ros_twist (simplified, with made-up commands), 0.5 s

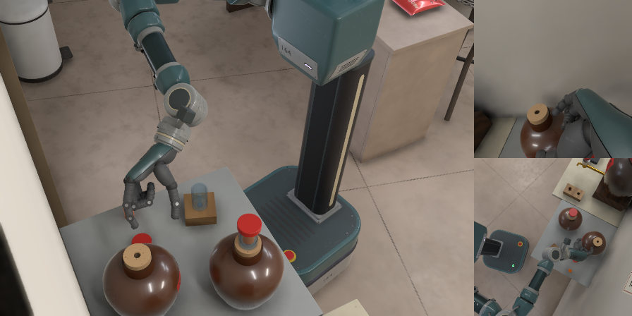R 629 181 195, 29 71 -64, 93 -38 0, 40, tips 15 9 124, 15 84 125, 6 43 74, -10 41 65, -22 39 59. Base. Camera 918 738 1059, -44 -50 -75, -77 64 3

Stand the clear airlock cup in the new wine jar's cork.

twist: {linear: {x: -0.201, y: -0.097, z: -0.080}, angular: {x: 0.03, y: -0.02, z: -0.58}}
gripper: {position: 0.030}
thumb: {thumb_x: 0.000, thumb_y: 0.005, thumb_z: 0.000}
index: {index_x: 0.000, index_y: -0.002, index_z: 0.000}
middle: {middle_x: 0.000, middle_y: -0.002, middle_z: 0.003}
ring: {ring_x: -0.002, ring_y: 0.000, ring_z: -0.001}
little: {little_x: -0.001, little_y: 0.001, little_z: 0.000}
cmd_vel: {linear: {x: 0.000, y: 0.000}, angular: {z: 0.000}}
